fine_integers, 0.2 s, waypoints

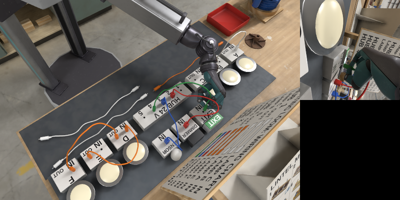R 896 -186 78, -10 -89 -44, 99 -11 0, 0, tips 18 36 105, 19 56 103, 7 32 71, -7 28 66, -17 29 62. Base. Camera 880 -593 769, -23 43 -87, 88 48 1
89616,-18610,7836,16383,14668,-10204,0,1815,3625,10479,1925,5630,10285,685,3214,7071,-737,2818,6598,-1725,2909,6200,0,0,0

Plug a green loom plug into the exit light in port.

89584,-18423,7341,16328,14565,-10193,0,2025,5414,9224,2297,4107,9221,682,3187,7073,-787,2826,6371,-1509,2976,6393,-6,-17,1
